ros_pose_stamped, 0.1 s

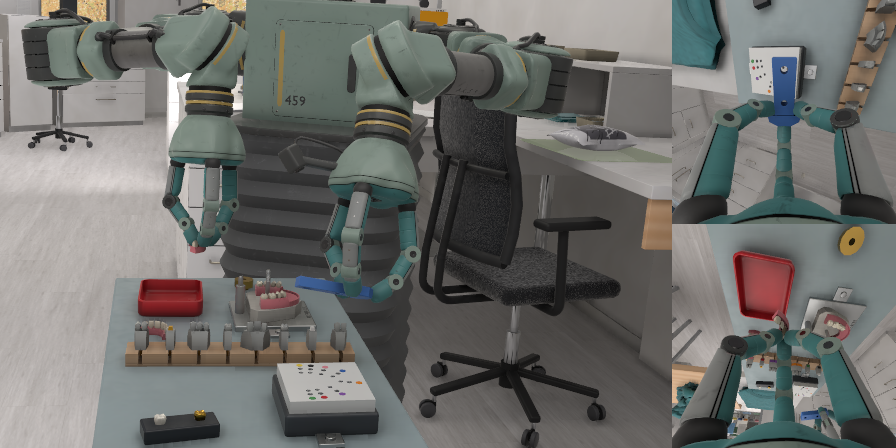R 543 -47 99, 18 4 -98, 0 100 4, 1, tips 0 -11 146, 7 5 146, -6 4 146. L 727 183 113, 41 -2 -91, -56 -80 -23, 22, tips 0 20 146, 17 -9 147, -16 -9 146. Base. Camera 1608 321 381, -96 -18 -22, -20 98 6
right_pose: {position: {x: 0.5433, y: -0.0474, z: 0.0991}, orientation: {x: 0.003, y: 0.995, z: 0.021, w: 0.093}}
right_gripper: {position: 0.0012}
right_thumb: {thumb_x: 0.0000, thumb_y: -0.0108, thumb_z: 0.1463}
right_index: {index_x: 0.0070, index_y: 0.0049, index_z: 0.1457}
right_middle: {middle_x: -0.0056, middle_y: 0.0035, middle_z: 0.1459}
left_pose: {position: {x: 0.7270, y: 0.1830, z: 0.1132}, orientation: {x: -0.926, y: 0.314, z: -0.201, w: 0.058}}
left_gripper: {position: 0.0225}
left_thumb: {thumb_x: 0.0000, thumb_y: 0.0197, thumb_z: 0.1461}
left_index: {index_x: 0.0169, index_y: -0.0093, index_z: 0.1466}
left_middle: {middle_x: -0.0163, middle_y: -0.0091, middle_z: 0.1463}
base: {forward: 0.0000, left: 0.0000, turn_left: 0.000}

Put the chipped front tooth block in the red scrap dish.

right_pose: {position: {x: 0.5443, y: -0.0716, z: 0.0757}, orientation: {x: -0.004, y: 0.996, z: 0.035, w: 0.079}}
right_gripper: {position: 0.0000}
right_thumb: {thumb_x: 0.0000, thumb_y: -0.0060, thumb_z: 0.1441}
right_index: {index_x: 0.0017, index_y: 0.0010, index_z: 0.1432}
right_middle: {middle_x: -0.0004, middle_y: -0.0002, middle_z: 0.1425}
left_pose: {position: {x: 0.7273, y: 0.1829, z: 0.1137}, orientation: {x: -0.926, y: 0.314, z: -0.202, w: 0.057}}
left_gripper: {position: 0.0070}
left_thumb: {thumb_x: 0.0000, thumb_y: 0.0119, thumb_z: 0.1427}
left_index: {index_x: 0.0075, index_y: -0.0033, index_z: 0.1423}
left_middle: {middle_x: -0.0081, middle_y: -0.0032, middle_z: 0.1422}
base: {forward: 0.0000, left: 0.0001, turn_left: 0.000}
